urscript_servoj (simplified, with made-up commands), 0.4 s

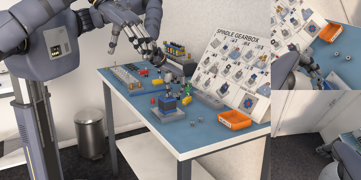R joints 99 43 -67 103 -109 97 -126, 559 -183 384, 0 0 -100, 100 0 0, 96, tips 15 -12 123, 21 106 124, 4 106 125, -13 107 122, -28 104 102. L joints 106 36 -124 113 57 -78 120, 533 199 113, -1 0 -100, -82 -58 1, 17, tips 14 -30 125, 24 -62 126, 6 -63 125, -10 -41 59, -22 -40 53. Torso joints 746. Base. Camera 939 -806 575, -47 80 -38, 87 49 -5
right: servoj([1.7317, 0.7519, -1.1644, 1.7911, -1.8981, 1.7009, -2.1953])
right: rq_move(0)
right: set_thumb([0.015, -0.012, 0.123])
right: set_index([0.021, 0.106, 0.124])
right: set_middle([0.004, 0.106, 0.125])
right: set_ring([-0.013, 0.107, 0.122])
right: set_little([-0.028, 0.104, 0.102])
left: servoj([1.8520, 0.6349, -2.1713, 1.9808, 0.9993, -1.3615, 2.0973])
left: rq_move(209)
left: set_thumb([0.014, -0.030, 0.125])
left: set_index([0.024, -0.062, 0.126])
left: set_middle([0.006, -0.063, 0.125])
left: set_ring([-0.010, -0.041, 0.059])
left: set_little([-0.022, -0.040, 0.053])
set_torso([0.746])
set_base([0.000, 0.000, 0.0000])

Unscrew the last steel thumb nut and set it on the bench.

right: servoj([1.7303, 0.7545, -1.1645, 1.7915, -1.8983, 1.6993, -2.1970])
left: servoj([1.8929, 0.8870, -2.2294, 2.0306, 0.8943, -0.7955, 1.2662])
left: rq_move(208)
left: set_ring([-0.010, -0.041, 0.065])
left: set_little([-0.022, -0.039, 0.058])
set_base([0.000, 0.000, 0.0001])
